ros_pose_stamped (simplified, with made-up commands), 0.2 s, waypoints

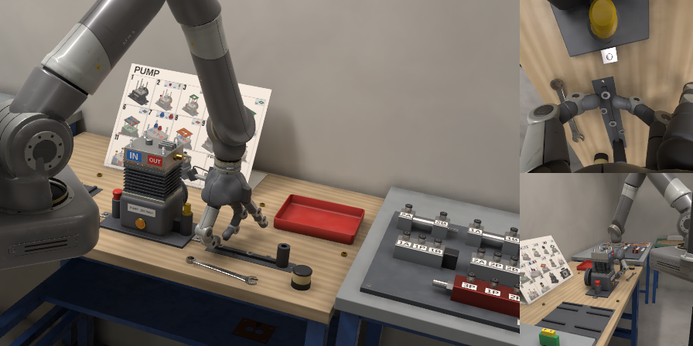R 500 112 803, -1 0 -100, 89 45 0, 19, tips 0 -22 158, 30 125 157, 0 20 160, -30 124 157. Base. Camera -183 -1186 1596, 47 79 -39, 88 -47 9
pose: {position: {x: 0.4999, y: 0.1124, z: 0.8026}, orientation: {x: -0.525, y: -0.851, z: 0.000, w: 0.003}}
gripper: {position: 0.0187}
thumb: {thumb_x: 0.0000, thumb_y: -0.0222, thumb_z: 0.1578}
index: {index_x: 0.0303, index_y: 0.1249, index_z: 0.1567}
middle: {middle_x: 0.0000, middle_y: 0.0198, middle_z: 0.1596}
ring: {ring_x: -0.0303, ring_y: 0.1245, ring_z: 0.1572}
base: {forward: 0.0000, left: 0.0000, turn_left: 0.000}

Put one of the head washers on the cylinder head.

pose: {position: {x: 0.4998, y: 0.1127, z: 0.7934}, orientation: {x: -0.525, y: -0.851, z: -0.001, w: 0.002}}
gripper: {position: 0.0190}
thumb: {thumb_x: 0.0000, thumb_y: -0.0223, thumb_z: 0.1579}
index: {index_x: 0.0303, index_y: 0.1253, index_z: 0.1565}
middle: {middle_x: 0.0000, middle_y: 0.0201, middle_z: 0.1598}
ring: {ring_x: -0.0303, ring_y: 0.1246, ring_z: 0.1571}
